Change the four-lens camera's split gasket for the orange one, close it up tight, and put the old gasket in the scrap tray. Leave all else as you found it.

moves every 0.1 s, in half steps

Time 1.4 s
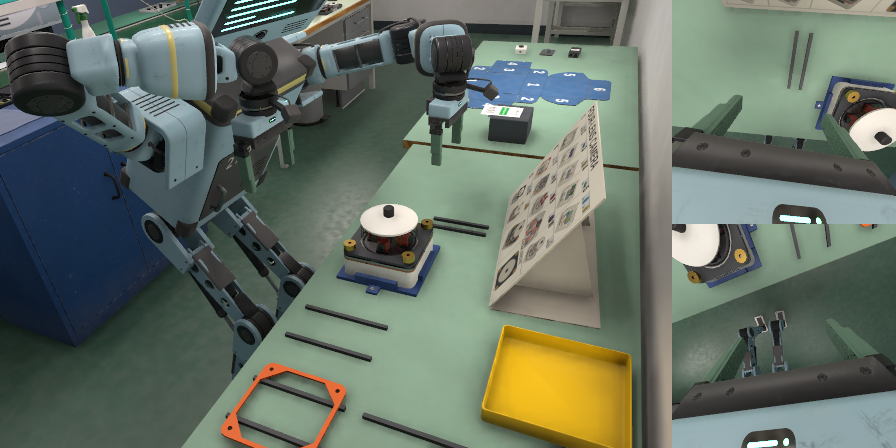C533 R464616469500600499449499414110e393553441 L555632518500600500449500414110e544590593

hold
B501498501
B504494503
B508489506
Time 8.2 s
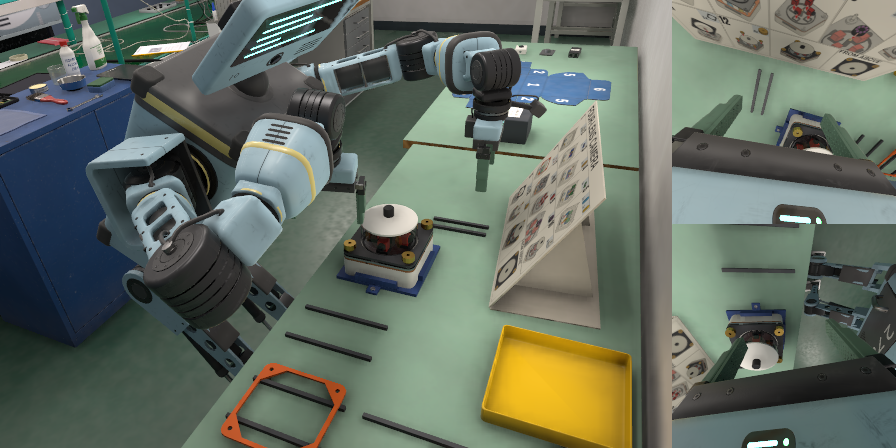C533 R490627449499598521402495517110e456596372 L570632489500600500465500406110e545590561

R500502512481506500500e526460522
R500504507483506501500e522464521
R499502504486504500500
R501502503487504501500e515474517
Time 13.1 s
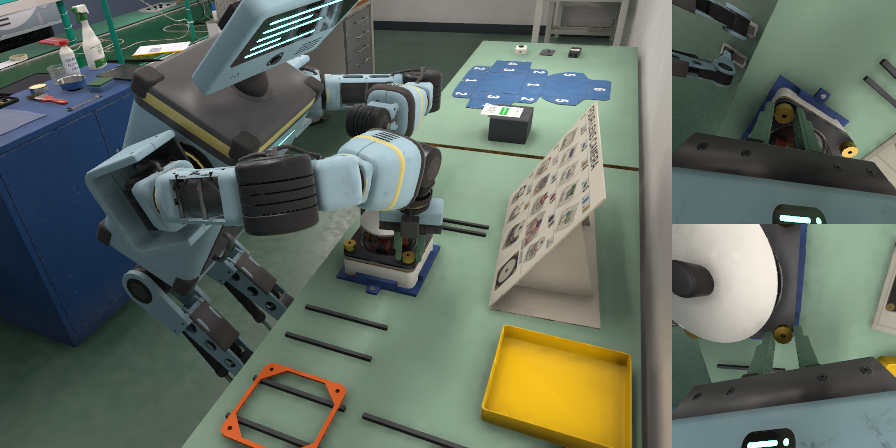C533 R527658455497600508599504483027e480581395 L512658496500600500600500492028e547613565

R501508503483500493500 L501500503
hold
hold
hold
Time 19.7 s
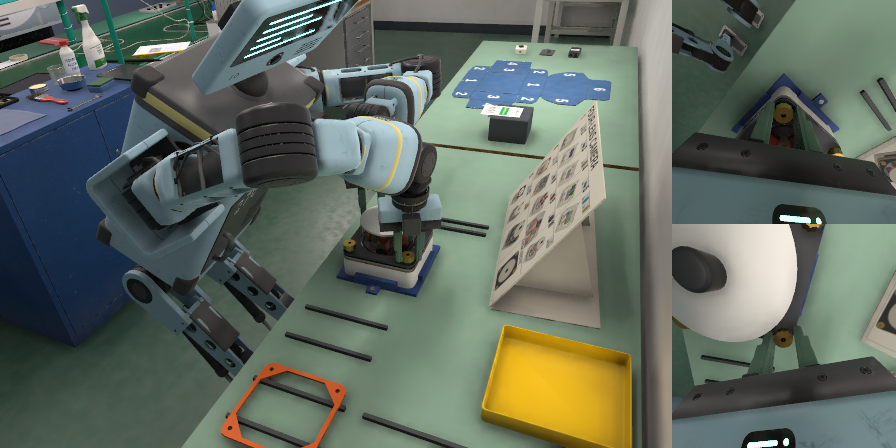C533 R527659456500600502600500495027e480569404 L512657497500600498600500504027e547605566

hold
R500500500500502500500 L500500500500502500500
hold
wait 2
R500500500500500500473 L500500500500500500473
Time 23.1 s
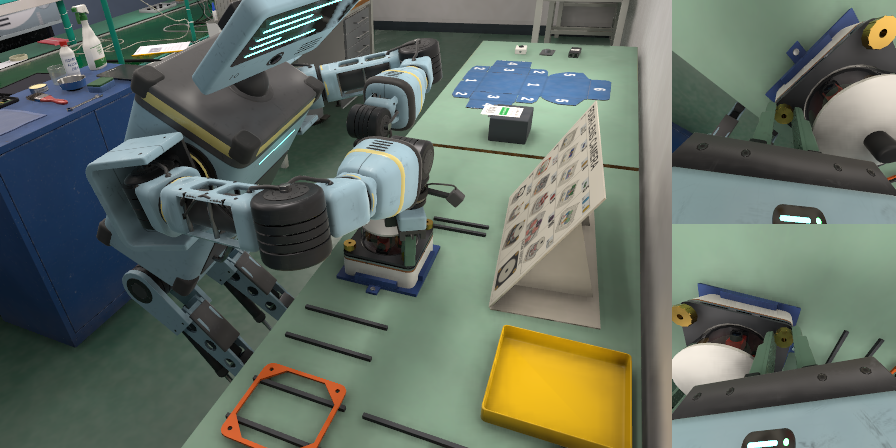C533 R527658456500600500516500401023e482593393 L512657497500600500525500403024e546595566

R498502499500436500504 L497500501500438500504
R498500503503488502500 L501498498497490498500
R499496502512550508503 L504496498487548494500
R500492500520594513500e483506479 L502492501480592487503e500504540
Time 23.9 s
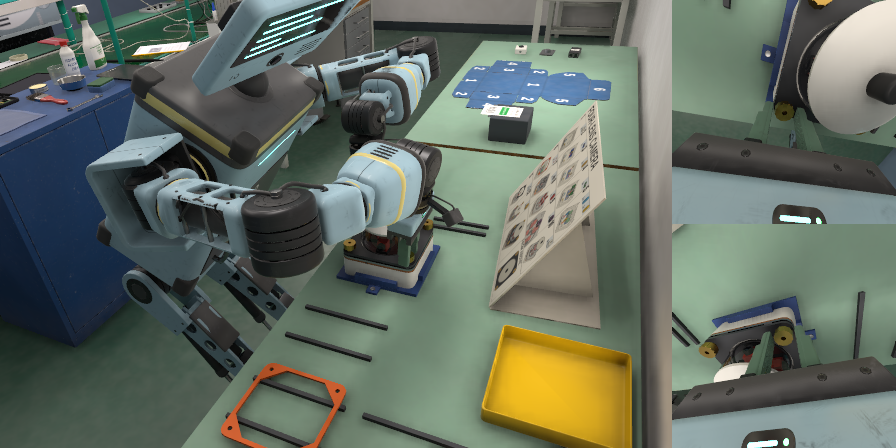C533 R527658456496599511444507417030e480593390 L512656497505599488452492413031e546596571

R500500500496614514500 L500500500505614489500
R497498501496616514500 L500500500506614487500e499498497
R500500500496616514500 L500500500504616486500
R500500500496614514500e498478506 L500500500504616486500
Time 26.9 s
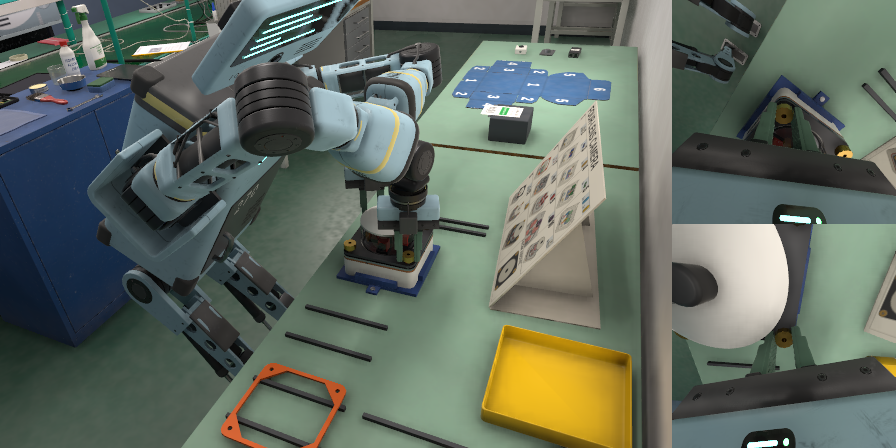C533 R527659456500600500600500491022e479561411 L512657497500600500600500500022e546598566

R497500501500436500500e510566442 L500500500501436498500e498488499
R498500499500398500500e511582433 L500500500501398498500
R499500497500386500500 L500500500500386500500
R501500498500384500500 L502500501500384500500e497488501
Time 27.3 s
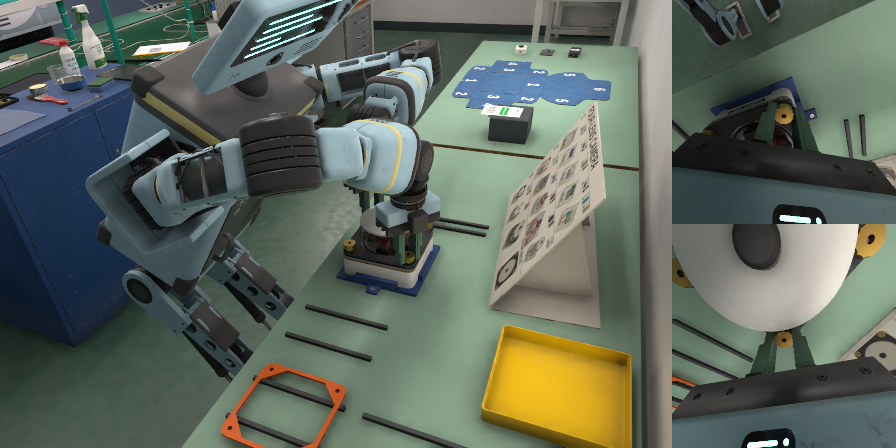C533 R526658456500600500585500553022e481574401 L512657497500600500580500560022e546596566

R501500498500384500500 L502500501500384500500
R501500498498382499500 L502500501500382500500
R501500498499382497500e500520488 L502500501502382501500e497486501
R500500500501384498500 L502500501502384501500
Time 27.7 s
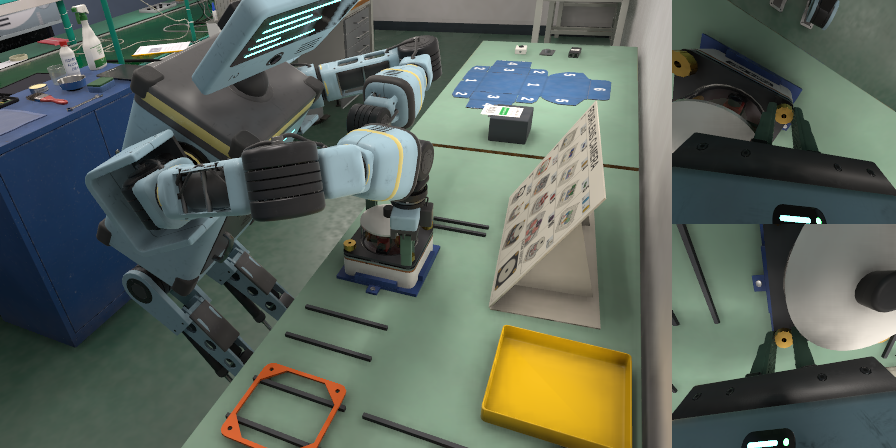C533 R526658456500600500513500599022e481580397 L512657497500600500504500600022e546593566

R500502500501384498500 L501500503503384499500
R500502500501382498500e500516493 L501500503503382499500e498482496
R500502500501384498500 L501500503502384501500
R500502500501384498500 L501500503502384501500
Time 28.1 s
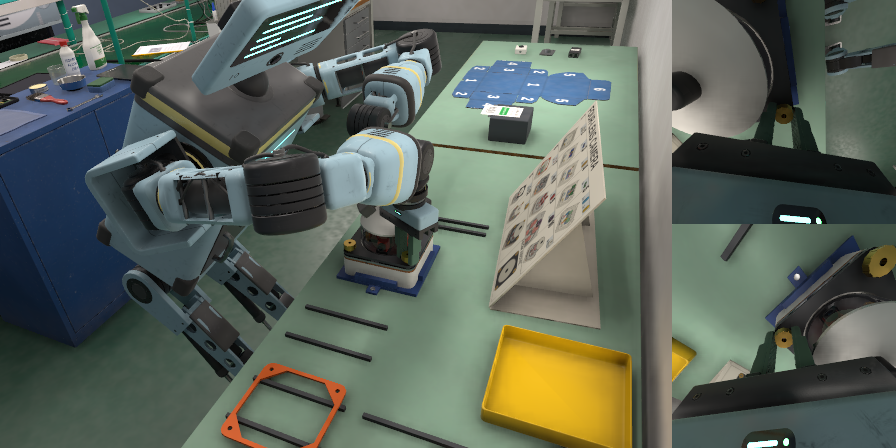C533 R526658456500600500432500574022e482583396 L512657497500600499426501567022e545590566

R500502500501382498500 L499500502503382499500e496482495
R500502500501382498500e501512496 L499500502503382499500
R499502502499384497500 L499500502502384501500
R499502502499384497500 L499500502502384501500
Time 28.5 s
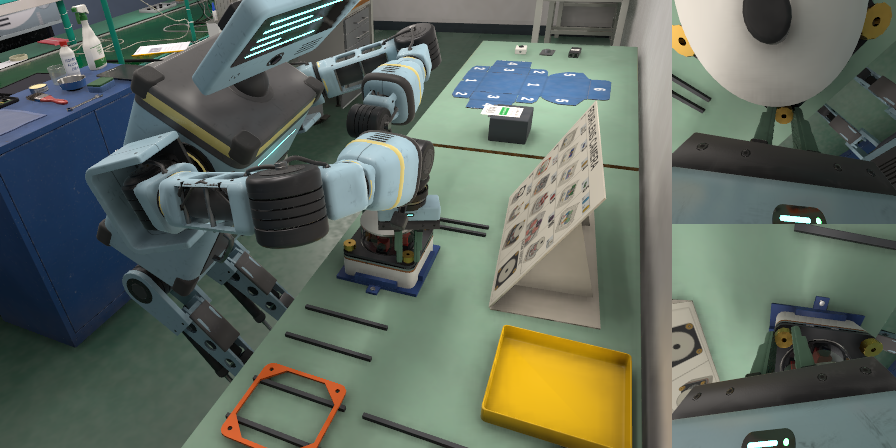C533 R527658456500600500400500495022e482587395 L512657497501600500401500486022e544587565

R499502502500382500500 L499500502502384501500e497486501
R499502502500382500500e499510494 L499500502502382501500
R497502501501384498500 L499500502502384501500
R497502501501382498500 L499500502502384501500e496482499
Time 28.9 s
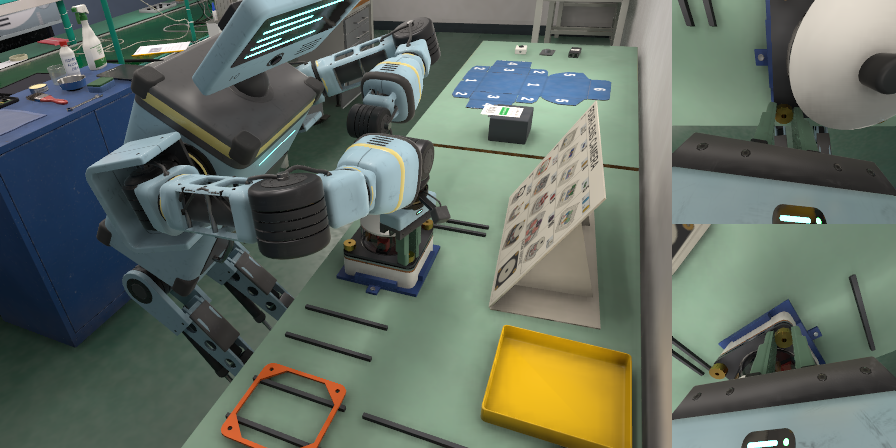C533 R527658456500600500440500420022e482590394 L513657497500600500448500415022e543584565

R497502501500382500500 L499500502500384500500
R497502501500384500500e499510497 L499500502500382500500e492478497
R497502501500384500500 L499500502500382500500
R498502499500400500510 L499500502500400500510
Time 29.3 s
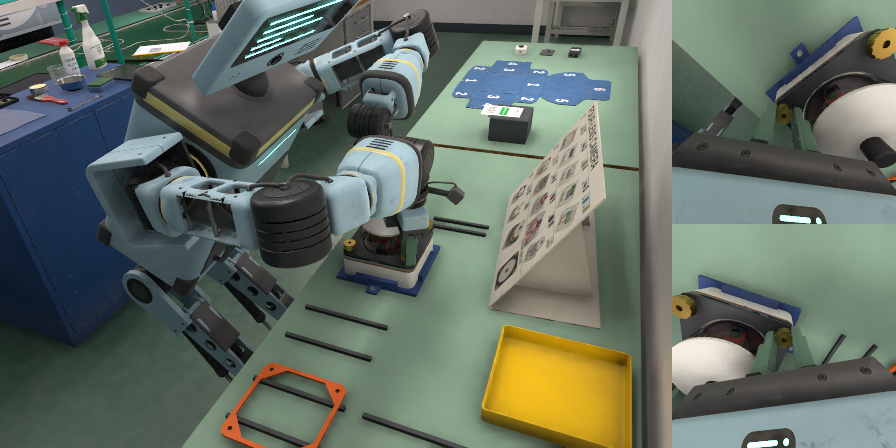C533 R527658456500600500524500403022e482593393 L513657497500600500533500406022e542580564

R498502499501446498505 L499500502500448500505
L500500500500484500500
R499500502500498500500
R500498500503518502504 L500498500497518498504e498494503
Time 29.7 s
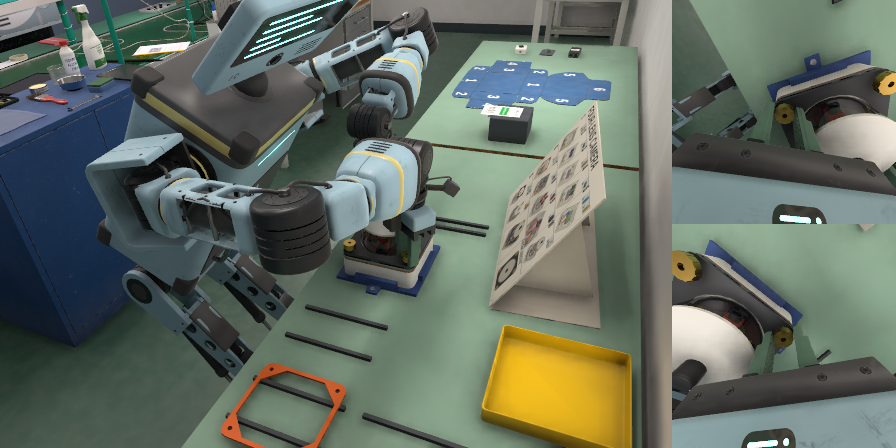C533 R527658456500600500546500411027e482594393 L512657497500600500554500416027e542579564

R500494500515562510500e489498488 L500496500485562490500
R500492500519596515500 L501492498480598487500
R500496500510610514500 L500496500489610488500e503514528
R500500500501612513500 L500498500500612488500
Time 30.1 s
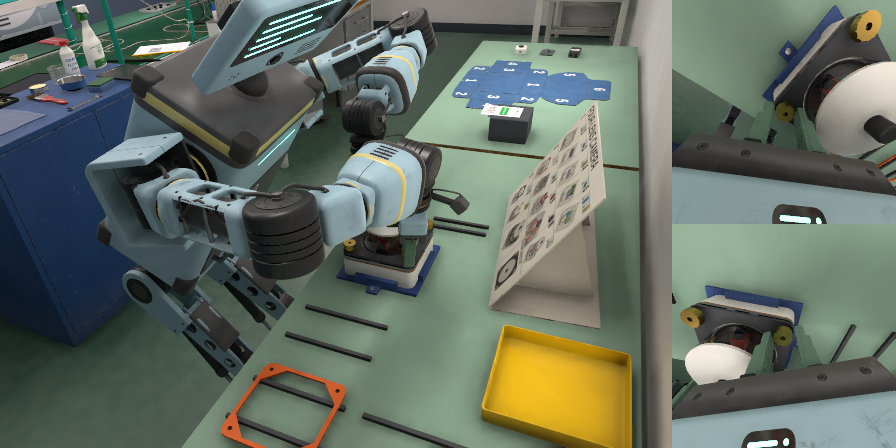C533 R527657456496599511486510402031e480594390 L512656497504599488495489401031e542580570

R500500500496612514500 L500500500504614486500
R500498500496614514500e499478504 L498500499505614489500e503510499
R502500501496614514500 L500500500505612489500
R499500502496612514500 L500500500504612486500e501504498
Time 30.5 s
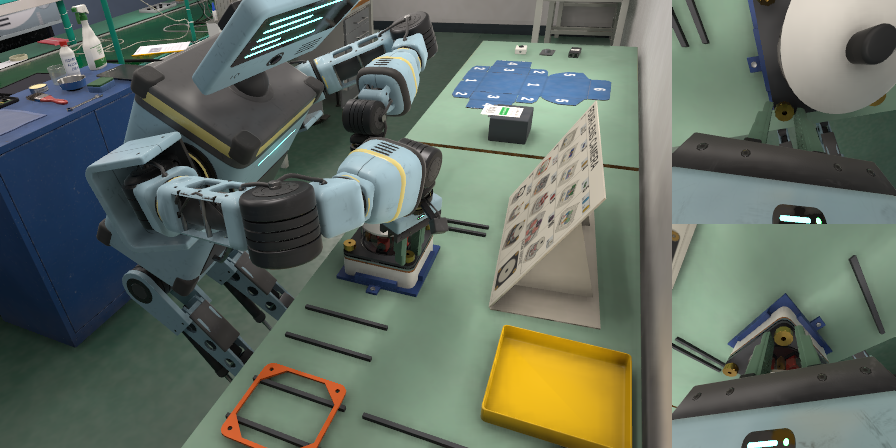C533 R527657456496599512416503446031e480590391 L512656497504599489421496439031e543583570

R500500500496612514500 L500502500504614486500
R500498500496614514500e498476506 L500500500504614486500e502506501
R500500500496614514500 L500500500503612488500
R500500500494612513500 L500500500506614487500e503504499
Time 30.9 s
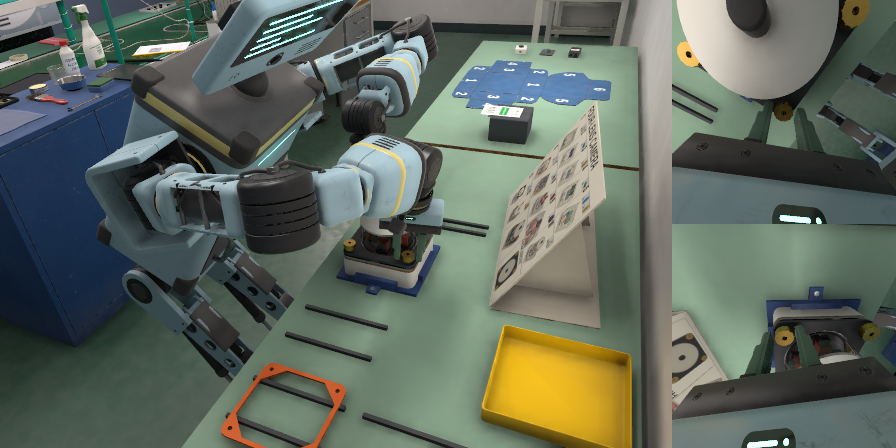C533 R526657456496599512404493528031e479586392 L512656497504599488402506519031e543584571

R500500500496612514500 L500500500506614487500
R500500500496614514500e498474511 L500500500504614486500e502504501
R500500500496614514500 L500500500503612488500
R500498500496612514500 L500500500503612488500e500504500
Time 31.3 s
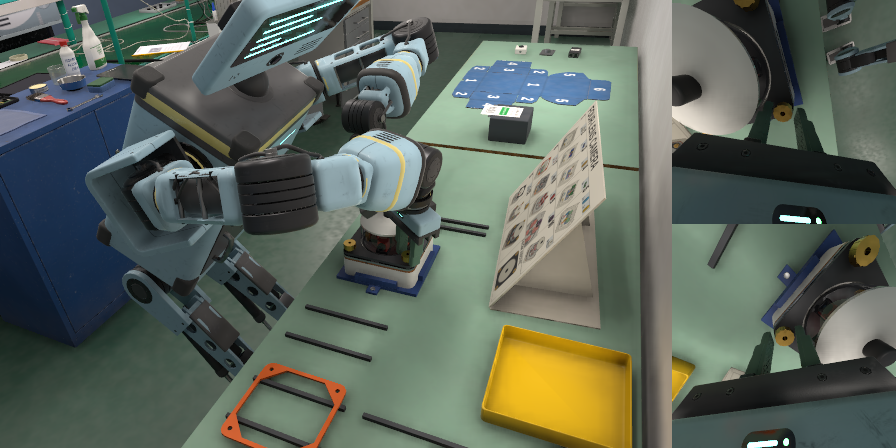C533 R526657456496599511459488591031e479581394 L512656497504599489451512587031e544586571

R500500500496612514500 L500500500504614486500
R502500501496614514500e500468519 L500500500504614486500
R500500500496614514500 L500500500506614487500
R500500500492610509496 L500500500508610491496e502504494
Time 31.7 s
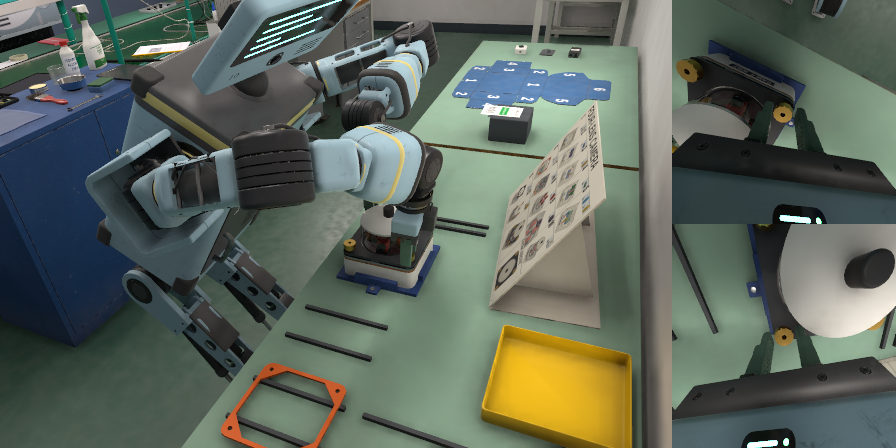C533 R527657456496599512543491590031e478574397 L512656497505599489535509593031e544587570

R500506500483604503500 L500506500516604498500
R502506501478594500500 L500508500522592503500
R502504501485558497500 L500504500515556503500
L500500500504520501500
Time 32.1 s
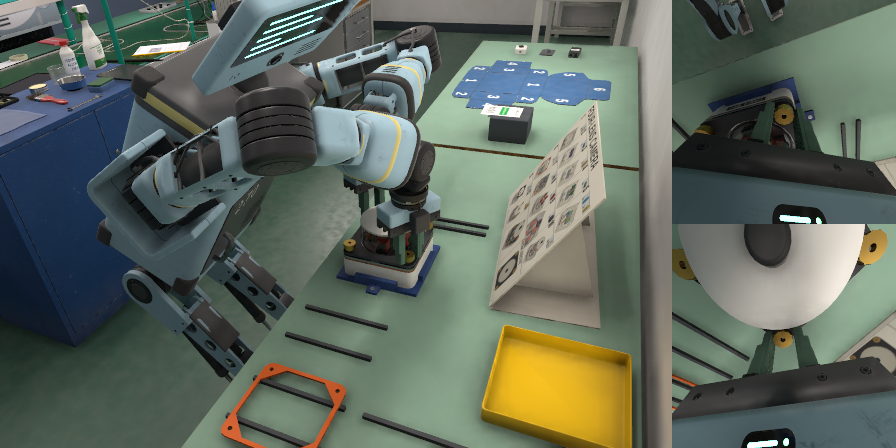C533 R527658456500600500588500547027e479566406 L512657497500600500583500555027e545589565

L500500500
L500500500500500500500
hold
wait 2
R500500500500500500473 L500500500500500500473
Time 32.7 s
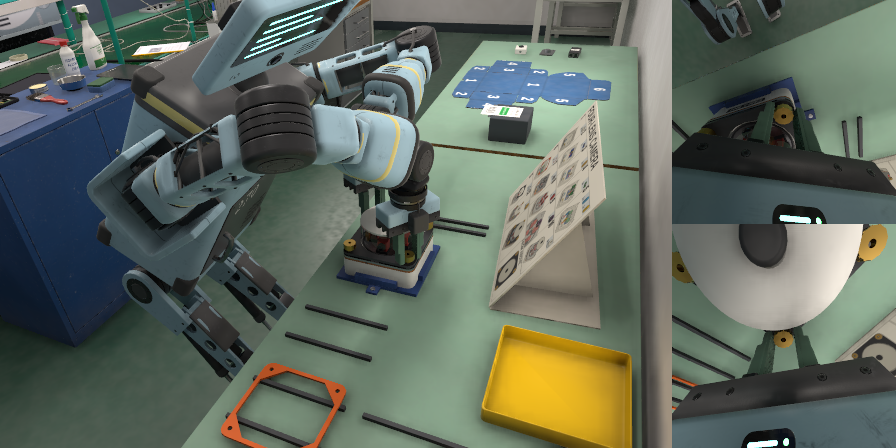C533 R527658456501600500589499546027e479566406 L512657497500600500584500554027e545589565

hold
hold
R500500500
R499500502499474502500e504522483 L500500500500474500500e497490498
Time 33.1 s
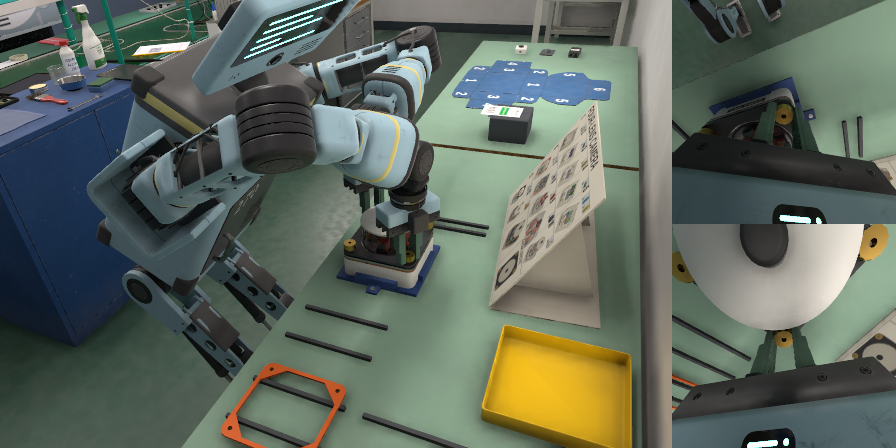C533 R527658456500600500589499546022e479566406 L512657497500600500584500554023e545589565

R500500500499430502500e507554459 L500500500500430500500
R498500499500398500500 L500500500500398500500
R498500499500388500500 L500500500500388500500e495484497
R500500500500388500500 L500500500500388500500
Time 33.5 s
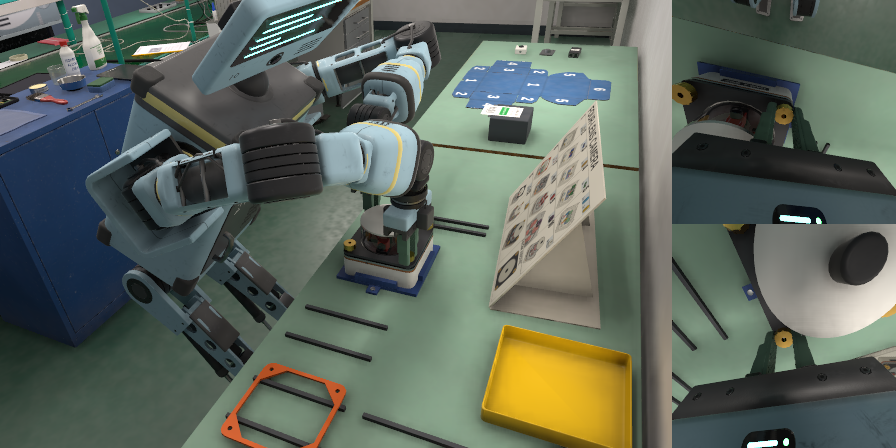C533 R527658456500600500542500591022e481575400 L512657497500600500533500594022e544585565

R500500500500386500500 L500500500503388499500e497482498
R500500500500386500500 L502500501503388499500
R500500500501388498500e499518490 L502500501500386500500e494480498
R500500500501388498500 L501500503500386500500
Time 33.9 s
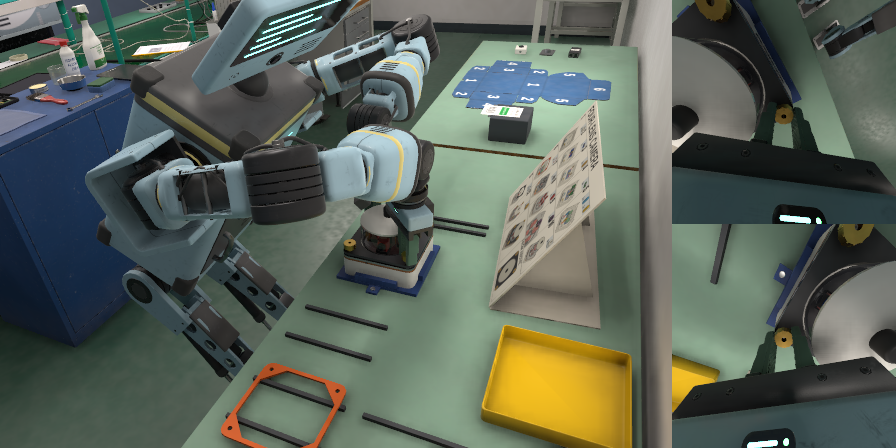C533 R527658456500600500469500595022e481580397 L512657497500600500461500592022e543582565

R500500500499386497500 L501500503503386499500e493480496
R500500500501388498500 L501500503502388501500
R500500500501388498500e500516493 L501500503502388501500e490478493
R500500500501386498500 L499500502502388501500
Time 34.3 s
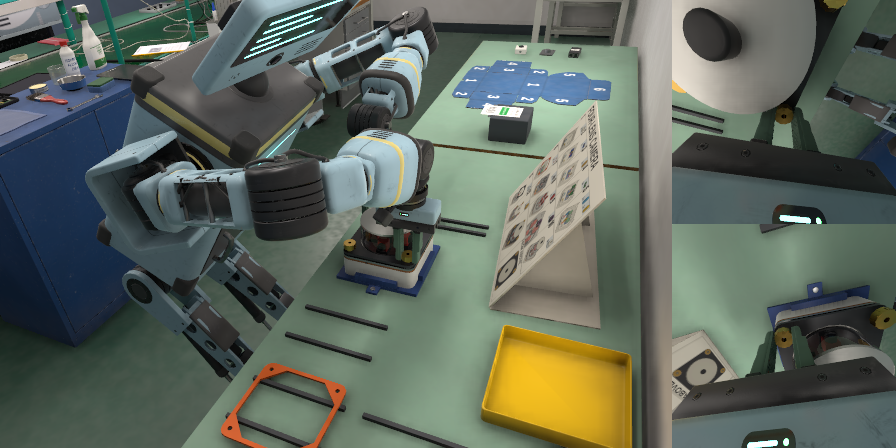C533 R527658456500600500405500530022e482584395 L512657496500600499402500521022e541578564

R500500500501386498500 L498500503502386501500
R500500500501388498500e501512496 L498500503502386501500e488476492
R500500500501388498500 L498500503502388501500
R500500500499388497500 L498500503502388501500e487474491
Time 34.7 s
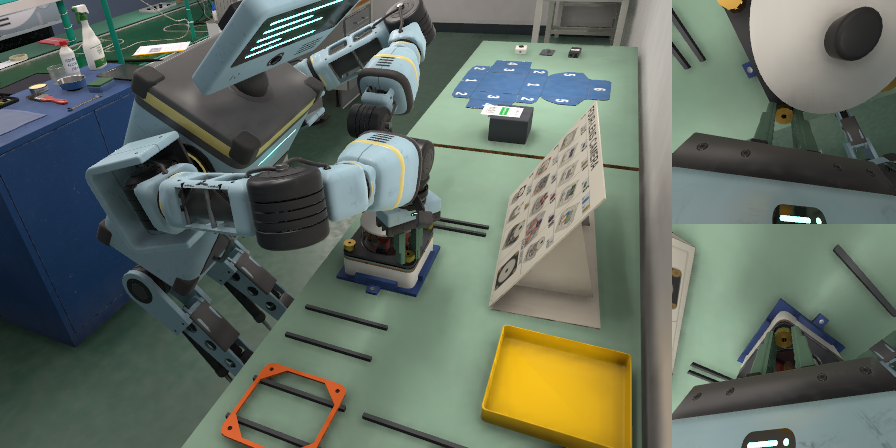C533 R527658456500600500415500448022e482588394 L513657496501600499420500440022e539573563

R500500500501388498500 L498500503502388501500
R498498499501386498500e499510494 L498498503502388501500e486474493
R498498499501388498500 L499498502502388501500
R500496500498388499500 L497498501500388500500e482468491
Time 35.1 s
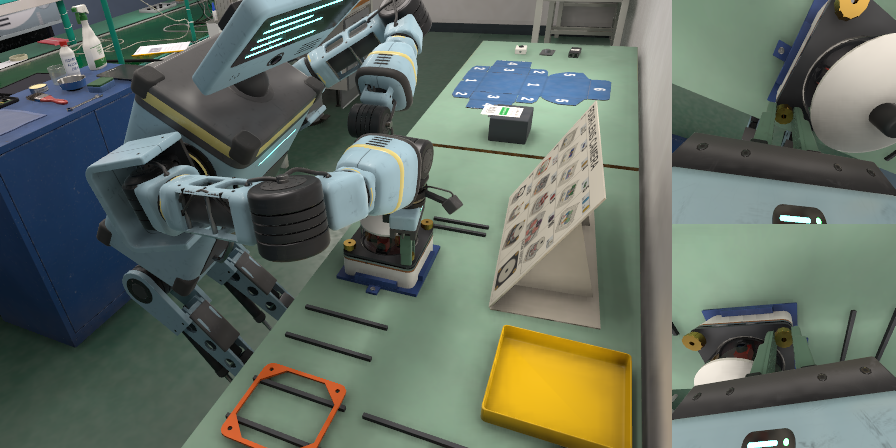C533 R527658456500600500483501401022e482591393 L513657497500600500492500400022e536567561

R500498500498388499500 L497496501500388500500
R498496499500412500500 L497496501500412500500
R498496499500458500500 L497494501502456501500
R500494500 Le506508506
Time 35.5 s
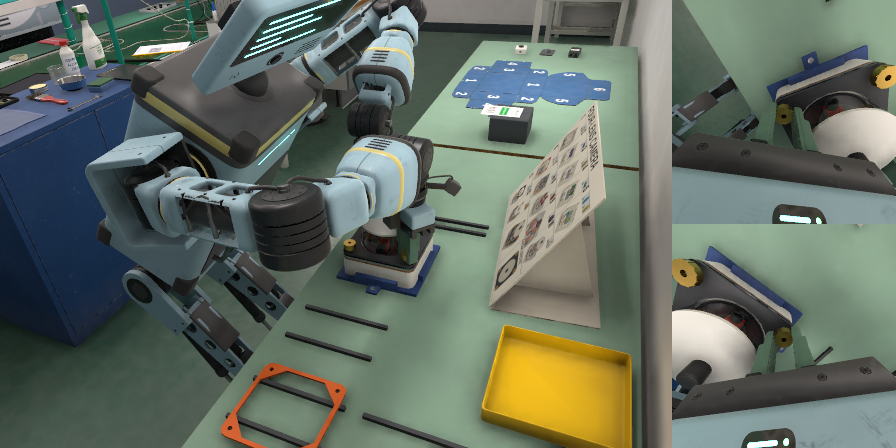C533 R527657456500600500542500409022e482593393 L512656497500600500551500414022e533562560

Re499490502
R500498500500500500500 Le510514507
hold
hold
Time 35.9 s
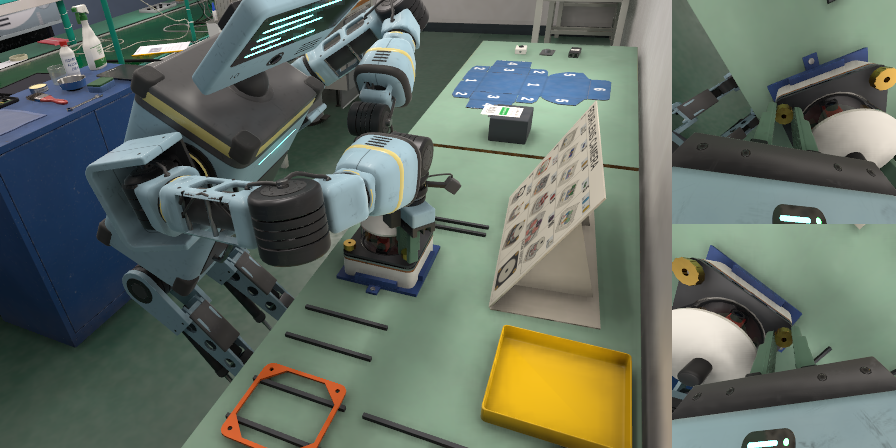C533 R527657456500600500543500410022e482592393 L512656497500600500551500414022e535565561

hold
R497490501500528500500 L499490502500530500500e516526515
R498480496500558500500 L499480504500560500500e524542525
R493474481500584500500 L506474520499584502500e525552545
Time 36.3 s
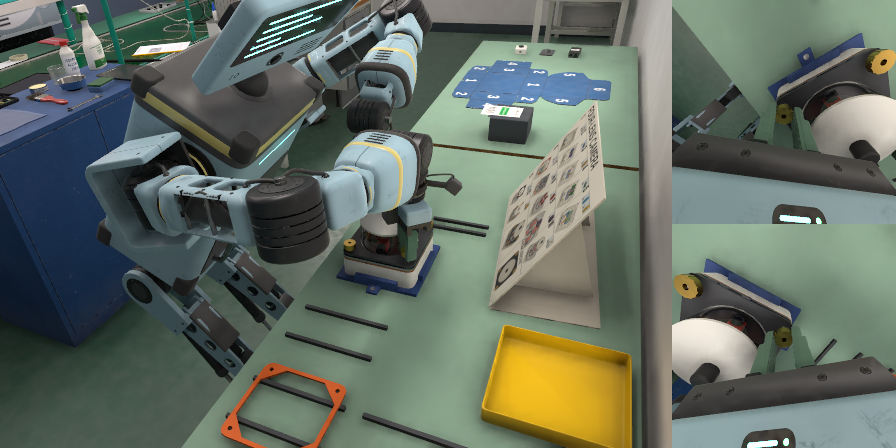C533 R526655455501600500522500403022e481590393 L512654497500600500531500405022e537569564

R488474463502600501500 L513474535499602502500e526564562
R485482454501608503500 L515482546500608500500e518556567
R484498451501610503500 L516498549500610500500
R487528458500610500500 L513528539500610500500
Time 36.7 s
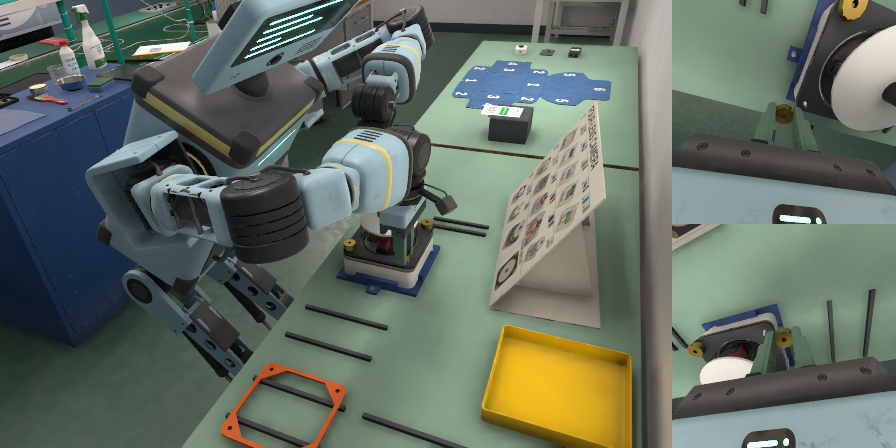C533 R523651446500600500447500415022e474586387 L515650506500600500455500411022e541581578

R491556466500610500500e484514480 L509556530500610500500e510550528
R495576478499608502500e497520491 L507576522500610500500e511552512
R497582486499610502500e507528497 L504582512500612500500e512550500
R499572494500610500500e509528501 L501570506500610500500e512546496
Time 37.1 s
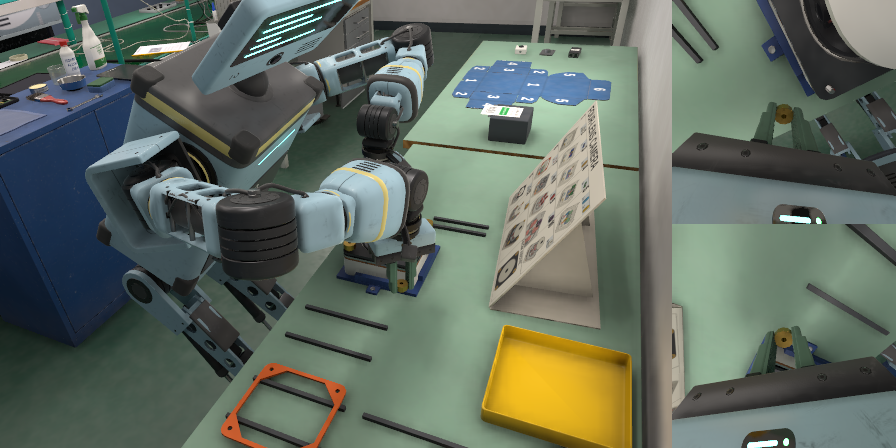C533 R522666441500600500402500482022e473591384 L517665511500600500404500474022e544592581

R499554497500608500500e508520503 L499554502498608499500e509532494
R500536500500592500500e506512502 L499536502498592499500e502520497
R500522500500570500500e505504503 L499520502500570500500e505508496
R500510500500540500500e502500501 L500510500500540500500
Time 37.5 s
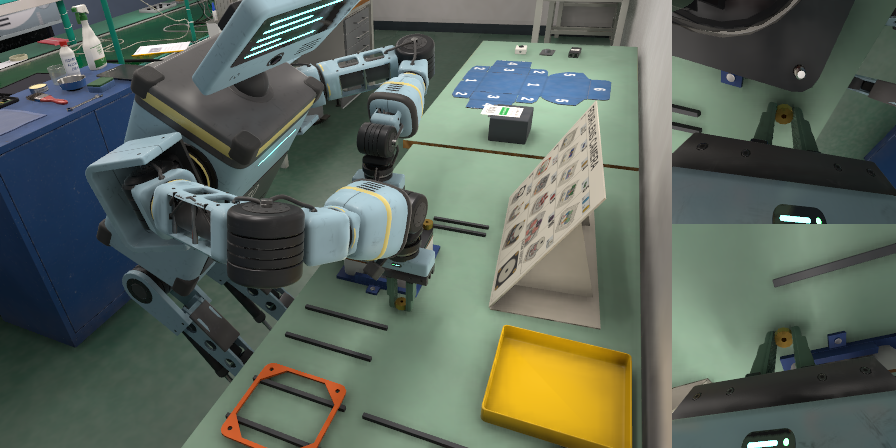C533 R522675441500600500412500548022e475594385 L517674512500600500409500541022e545598580

Re502504501
R498504499500502500500
hold
hold
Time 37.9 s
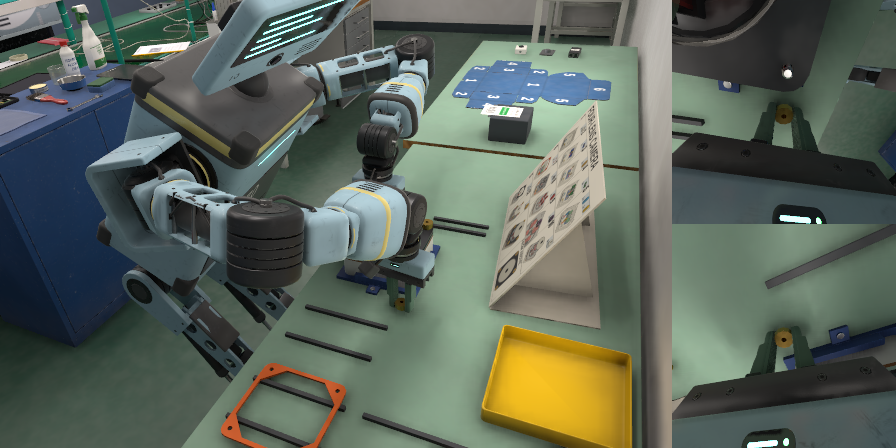C533 R522675441500600500416500554022e475594385 L517674512500600500411500546022e545597580

R500504500500500500514 L500502500500500500514
hold
R500502500500498500500
hold
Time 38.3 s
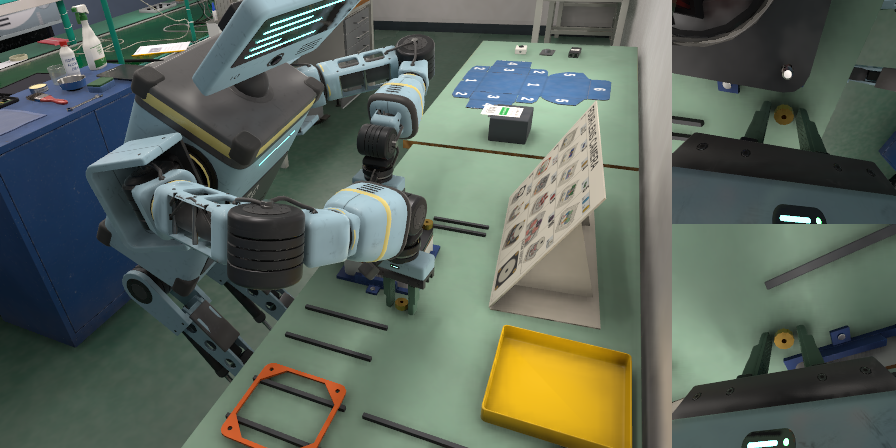C533 R522676441500600500416500554036e475594385 L517674512500600500412500547036e545598580

R500496500500502500500 L499498497500504500500
R500486500500524500500 L499488497499524502500
R500472500501548498500 L500472500498548503500
R498448503502570497500 L501448498498572503500
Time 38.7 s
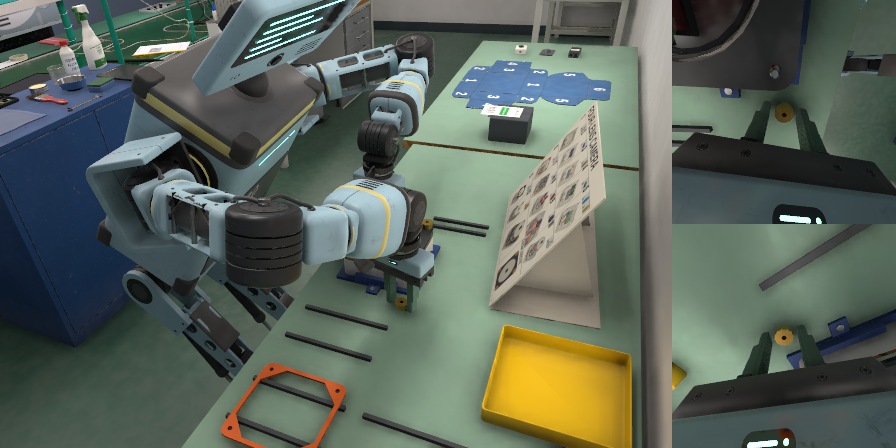C533 R522673441501600500427501568036e474593384 L517671511499600499422500562036e544596581

R496426507505586496495e481454497 L503426495498590503495e490460512
R488412514505592496500e478444500 L513412487495598504500e487456508
R477410523506592499500e478442505 L523410477495598504500e493472503
R464422541506592499500 L535424461493596503500e504504486
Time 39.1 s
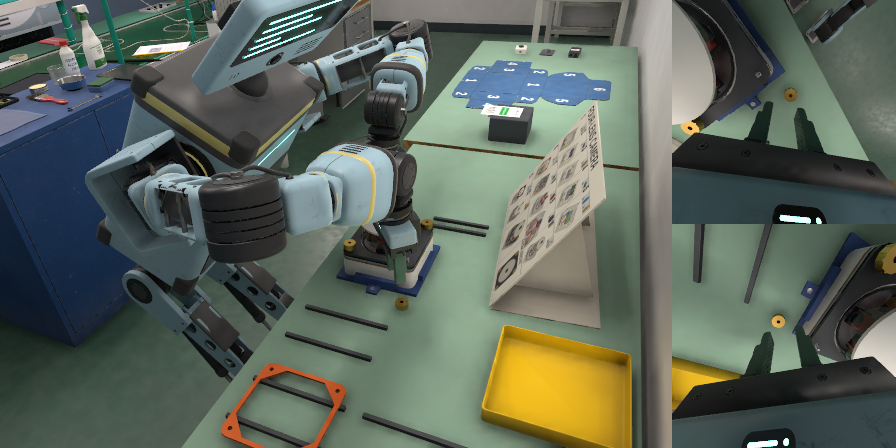C533 R519655444505600502485499599031e469582384 L520653509496600498480501598031e542589583

R453442553507590497500 L547444447493594503500
R446466560508586498500 L557466439493590503500e514526449
R441486564509582501500 L560486434492586502500e515534445
R442494563509582501500 L559498436492586502500e515536445
